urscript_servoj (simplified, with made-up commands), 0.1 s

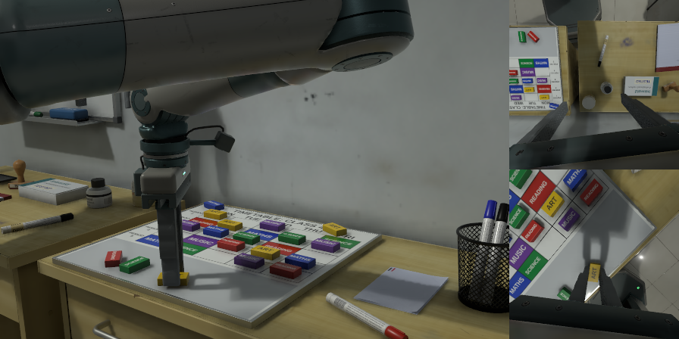R joints 103 55 -117 134 84 -74 -38, 439 -267 776, 0 0 -100, -90 -44 0, 23. L joints 106 17 -94 65 103 -97 48, 723 106 993, 0 0 -100, 0 100 0, 128. Torso joints 576. Base. Camera -201 -762 1107, 86 47 -22, 48 -88 -3
right: servoj([1.7924, 0.9597, -2.0340, 2.3363, 1.4610, -1.2838, -0.6590])
right: rq_move(208)
left: servoj([1.8498, 0.2987, -1.6372, 1.1345, 1.8043, -1.6978, 0.8426])
left: rq_move(0)
set_torso([0.576])
set_base([0.000, 0.000, 0.0000])

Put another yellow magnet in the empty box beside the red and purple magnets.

right: servoj([1.8188, 0.9635, -2.0180, 2.3423, 1.4949, -1.3011, -0.6648])
right: rq_move(212)
left: servoj([1.8503, 0.2992, -1.6370, 1.1358, 1.8044, -1.6978, 0.8435])
set_base([0.000, 0.000, -0.0001])
